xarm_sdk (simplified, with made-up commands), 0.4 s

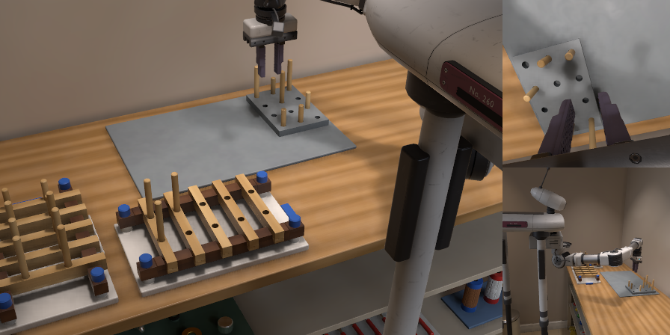R 816 61 150, 0 0 -100, 1 100 0, 29. Base. Camera -469 652 855, 76 -32 -57, -39 -92 0
arm.set_servo_cartesian([816.2, 61.0, 150.0, -179.9, -0.1, 179.5])
arm.set_gripper_position(223)
base.move(0.0, 0.0, 0.0)

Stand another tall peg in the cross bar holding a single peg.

arm.set_servo_cartesian([867.7, 5.6, 137.1, -179.7, 0.1, 179.5])
base.move(0.0, 0.1, 0.0)
